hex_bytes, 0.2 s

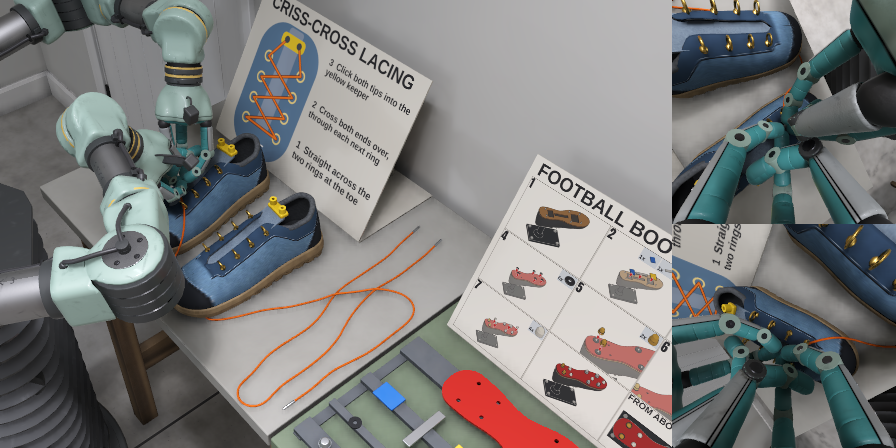R -256 882 1008, 33 82 46, -63 56 -54, 8, tips 0 24 114, 5 2 144, -5 2 144. L -249 880 1023, -5 89 -45, -68 -36 -64, 13, tips 0 -28 102, 5 -5 145, -4 -6 145. Base. Camera 1000, 0 70 72, 100 0 0

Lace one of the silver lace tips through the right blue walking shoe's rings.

800800800800800800E648007FF7F47BD7F67D28447F67D0800800800800800800E06800800800800800800800800800800800800
